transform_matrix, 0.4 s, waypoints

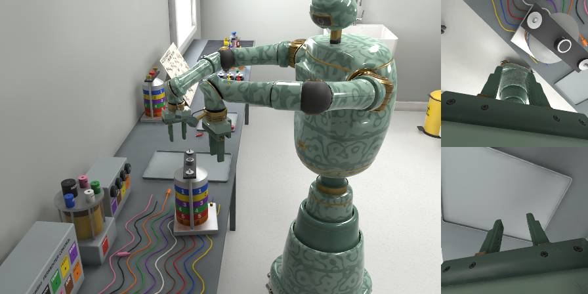R 569 -273 144, 1 1 -100, 99 11 1, 42. L 539 177 284, -1 2 -100, 13 -99 -3, 42. Base. Camera 887 1337 920, -26 -85 -45, -95 30 -1
right matrix: -0.115 0.993 0.006 0.569 0.993 0.115 0.011 -0.273 0.010 0.008 -1.000 0.144; gripper: 0.042
left matrix: 0.992 0.127 -0.014 0.539 0.128 -0.992 0.024 0.177 -0.010 -0.025 -1.000 0.284; gripper: 0.042
base: 0.000 0.000 0.000

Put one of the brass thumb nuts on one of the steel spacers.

right matrix: -0.114 0.993 0.010 0.569 0.993 0.114 0.013 -0.272 0.011 0.012 -1.000 0.144
left matrix: 0.993 0.121 -0.014 0.538 0.121 -0.992 0.023 0.177 -0.011 -0.024 -1.000 0.284
base: -0.022 -0.039 -0.182
